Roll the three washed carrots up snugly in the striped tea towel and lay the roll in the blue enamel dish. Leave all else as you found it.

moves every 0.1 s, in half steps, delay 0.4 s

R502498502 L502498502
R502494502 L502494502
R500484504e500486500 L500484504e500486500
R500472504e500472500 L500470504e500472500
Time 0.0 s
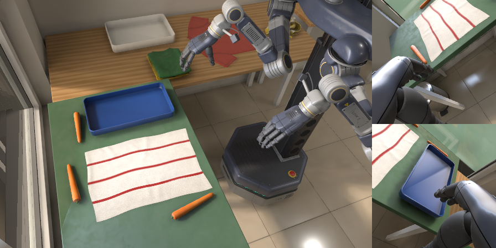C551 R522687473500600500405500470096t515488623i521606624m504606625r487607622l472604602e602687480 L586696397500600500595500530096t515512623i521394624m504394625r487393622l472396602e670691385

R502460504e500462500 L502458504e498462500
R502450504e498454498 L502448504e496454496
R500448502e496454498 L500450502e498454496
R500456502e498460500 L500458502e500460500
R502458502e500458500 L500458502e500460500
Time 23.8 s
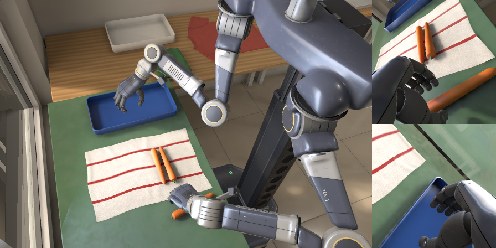C551 R459716444498600499414497448051t515514624i521580625m504580625r487581621l473583609e537691418 L513730348499600502552502415042t515482624i521425625m504424625r487424621l473422609e594661295

Lt500487500i500511500m500512500r500511500l500512500
Li500511500r500512500
Lt500489500i500511500m500512500r500512500l500512500
Lt500497500i500503500m500502500r500506500l500505500
Lt501496498r500501500l500503500
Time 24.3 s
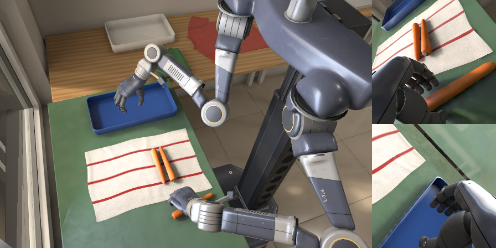C551 R459716444498600499414497448051t515514624i521580625m504580625r487581621l473583609e537691418 L513733348498600502552503415040t515481624i521426625m504425625r487425621l473423609e593662295

Lt501490497i500502499m500500499r501501500
Lt501486495i500505498m500502498r501502499
L500496502t500489497i500506498
L500480504t500488497i500508498m500505499l500502500
L502460504i500509498
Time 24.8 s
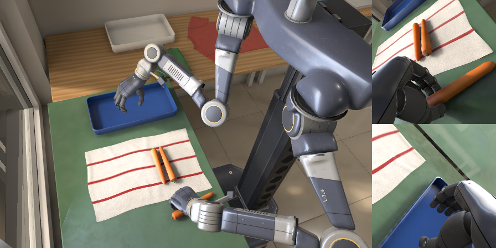C551 R459716444498600499414497448051t515514624i521580625m504580625r487581621l473583609e537691418 L513733348498600502552503415020t515471625i521436625m504436626r487437622l472437609e593662295

L502438502r500501500
L502430502i500508498
L500454502m500503499
L500484502
hold
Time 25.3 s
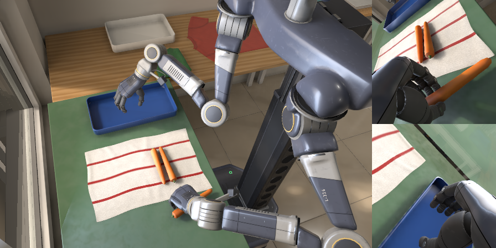C551 R459716444498600499414497448051t515514624i521580625m504580625r487581621l473583609e537691418 L513729348498600502552503415017t516469624i521436625m504437625r488437621l472439609e594660295

hold
hold
hold
hold
hold
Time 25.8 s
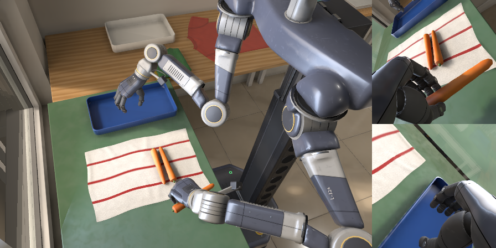C551 R459716444498600499414497448051t515514624i521580625m504580625r487581621l473583609e537691418 L513719348498600502552503415017t516469624i521437625m504437625r488437622l472439609e594655293

L488498517500484500500
L473498531500468498500t499487496r500502499
L468498536500464500500
L466498536498464500500
L468498538500464500500
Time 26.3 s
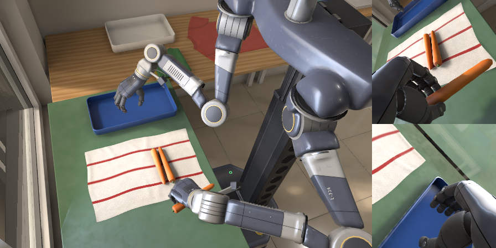C551 R459716444498600499414497448051t515514624i521580625m504580625r487581621l473583609e537691418 L513719348498600502552503415017t516469624i521437625m504437625r488437622l472439609e594655293

L468498538500464500500
L468498536500462500500
L468498534500462502500
L468498534500462502500
L468498534500462500500
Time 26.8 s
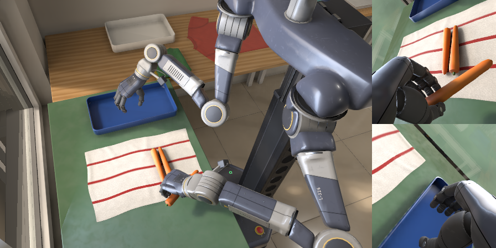C551 R459716444498600499414497448051t515514624i521580625m504580625r487581621l473583609e537691418 L504719357499600501577502436017t515469624i521437625m504437625r488437621l472439609e586658293

L468498534498464500500
L468498534498464500500
L468500536500464500500
L468500536500464502500
L470504534498464502500
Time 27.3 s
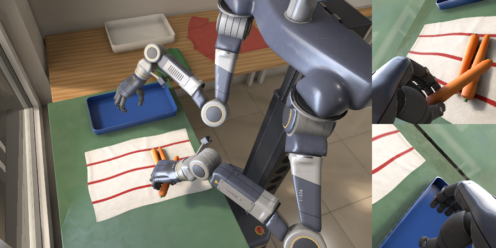C551 R459716444498600499414497448051t515514624i521580625m504580625r487581621l473583609e537691418 L495719366498600501594502467017t515469624i521437625m504437625r488437621l472439609e577675302

L472510533500464500500e445524552
L473520529500464500500e453518549
L479528525500466500500e465518546
L488536515500476500500e484516534
L495542509498488502500e500512518
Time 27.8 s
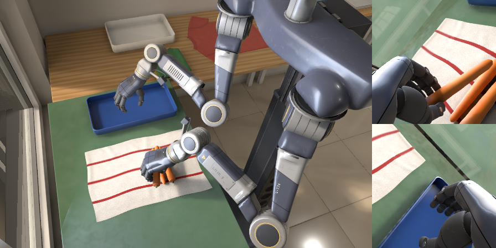C551 R459716444498600499414497448051t515514624i521580625m504580625r487581621l473583609e537691418 L486720376498600500600502501017t515469624i521437625m504437625r488437621l472439609e562688317

L498538504500496502500
L502530500t499491497i499506498r500501500
L502516500500500500500t500497499i500502499m500501499
L502504502t500501500i500499500m500499500r500499500l500499500
Lt500502500i500497500m500497500r500498500l500497500
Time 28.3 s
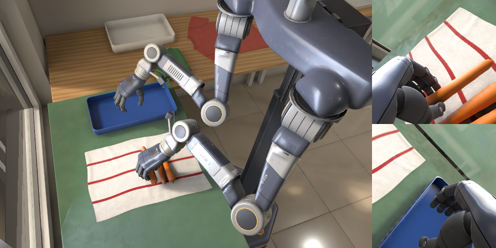C551 R459716444498600499414497448051t515514624i521580625m504580625r487581621l473583609e537691418 L480729381498600499596502526017t515469624i521437625m504437625r488437621l472439609e555692327

Lt500503500i500496500m500496500r500496500l500496500
hold
Ll500498500
Lr500499500
hold
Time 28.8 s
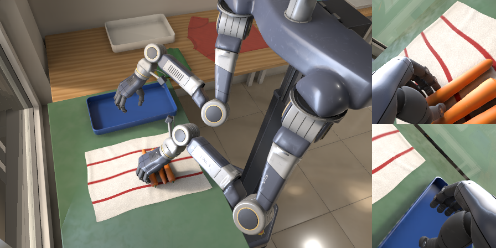C551 R459716444498600499414497448051t515514624i521580625m504580625r487581621l473583609e537691418 L480733381498600500596502527021t515471624i521435625m504436625r487436622l472438609e557693328

hold
L502494500
L502472500
R506500499 L504450500t500505500i500496500m500495500r500495500l500492500
R527502489 L528444499500504500500t500513500i500487500m500487500r500487500l499484500
R550504476 L554448496500506500500i500488500l500486500e518496480
R569504468e583488483 L574466494500508500500r500492500l501490499e538500476
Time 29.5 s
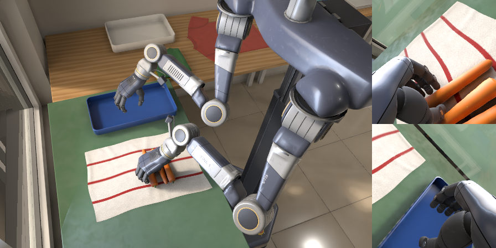C551 R459716444498600499414497448051t515514624i521580625m504580625r487581621l473583609e537691418 L480733381498600500596502527026t515473624i521432625m504433625r487433622l472435609e557693328

R580504461e598474475 L582484493500508500500e554502476
R584506458e606460472 L584496493500508500500e559498471
R582508459 L584502493500508498500l500499500e554486464
R582508461e603422468 L582506493498508498500
R582508461e591388454 L582506495498508500500
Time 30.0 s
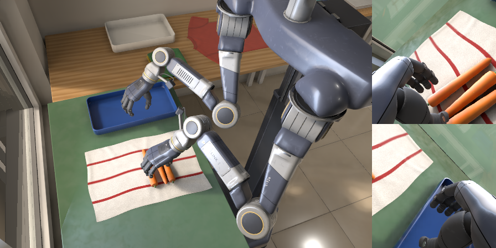C551 R468717440497600499414497449051t515514624i521580625m504580625r487581621l473583609e549691415 L490720380498600500597502523050t515485624i521420625m504420625r487420622l472419609e560692324

R582510461e577364453 L574506496500508498500
R580508461e565358467 L560504495502508498500
R571506468e550372482 L534502498
R556504476e530400495
R529502489e512444497 L500500504
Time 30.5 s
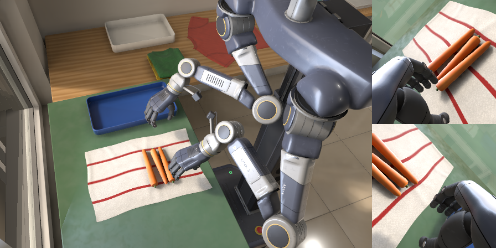C551 R491719428497600499414497449051t515514624i521580625m504580625r487581621l473583609e578671406 L513720378497600499599503515052t515486624i521420625m504420625r487420622l473417609e575687313

R508502499e502484498 L500500504
Re496500498
hold
hold
hold
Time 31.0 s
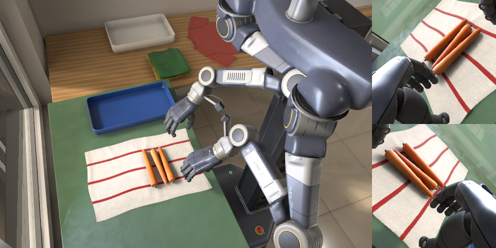C551 R507721420497600499414497448051t515514624i521580625m504580625r487581621l473583609e590641402 L521721377498600500599502512052t515487624i521420625m504420625r487420622l473417609e578682308

R496528498e479510488 L492528501498500500500
R492554497498502500500e468528485 L486554498
R492554499e482540498 L490554497498500500500
R498540502e510544517 L496540500
R502528504500500500500e523540526 L502528504
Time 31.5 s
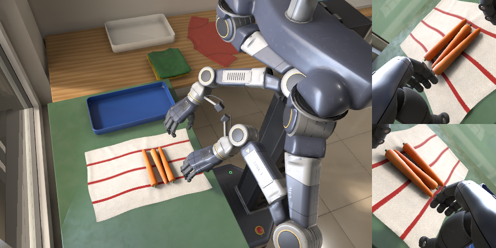C551 R507722420497600499414497448051t515514624i521580625m504580625r487581621l473583609e589641401 L521722377498600500599502512052t515487624i521420625m504420625r487420622l473417609e578682308

R502518504e521532524 L502516504
Re512518515 L502508502
Rt500499500
Lt501501501
hold
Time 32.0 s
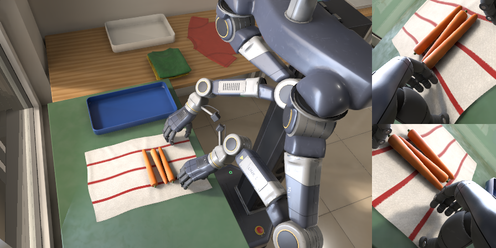C551 R506734419498600498414497449051t515514624i521580625m504580625r487581621l473583609e588651403 L519734376498600499599502512052t515486624i521420625m504420625r487420622l473417609e579682308

Rt500505500i500496500m500496500r500496500l500497500 Lt500496501i500504500m500504500r500504500l500505500
Ri500495500m500495500r500495500l500496500 L500504500i500505500m500505500r500505500l500506500
R500502500i500495500m500495500l500496500e493494493 L498504500t500495500i500505500m500505500r500505500l500506500
R496502498t500505500i500495500m500495500r500495500l500496500e482490486 L494504499i500505500m500505500r500505500l500506500
R494504499t500504500i500496500m500495500r500495500l500496500e482492486 L492504499t500495500i500505500m500505500r500505500l500506500
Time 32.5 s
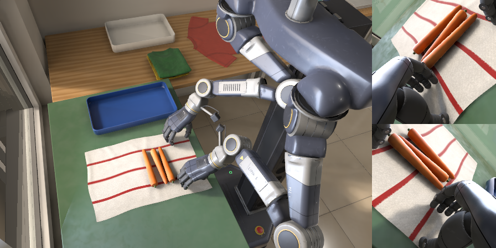C551 R505734419498600499414498449052t515514624i521580625m504580625r487581621l473582609e589653404 L519734376498600499599502512051t515486624i521420625m504420625r487420622l473417609e579682308

R494504499t500504500i500496500m500495500r500495500l500496500e483494488 L492504499t500495500i500505500m500505500r500506500l500506500
R494504499t500505500i500496500m500495500r500495500l500496500e481496488 L494504499t501494500i500505500m500505500r500506500l500505500
R494504499i500496500m500495500r500495500l500496500e483494488 L494504497t501494500i500505500m500505500r500506500l500505500
R494504499t500505500i500496500m500495500r500495500l500495500e485494490 L492504497t501493499i500505500m500505500r500506500l500505500
R494504499t500505500i500496500m500495500r500495500l500495500 L492506499t500493499i500505500m500505500r500506500l500505500
